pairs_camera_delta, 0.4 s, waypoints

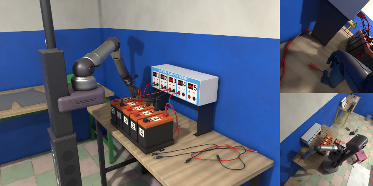R -22 62 1801, 8 93 36, 66 22 -72, 12, tips 17 28 106, 17 65 108, 7 44 74, -10 40 66, -22 39 60. Base. Camera 1502, -2 -95 -32

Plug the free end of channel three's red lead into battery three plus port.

position x=+22 y=+52 z=+34 rotation rx=+0.2 ry=-0.8 rz=+0.0 grip=-1 thumb thumb_x=+0 thumb_y=+0 thumb_z=+0 index index_x=+0 index_y=+0 index_z=+0 middle middle_x=-1 middle_y=+0 middle_z=+0 ring ring_x=+0 ring_y=+0 ring_z=+0 little little_x=+0 little_y=+0 little_z=+0 | base forward=+0 left=+0 turn_left=+0.0
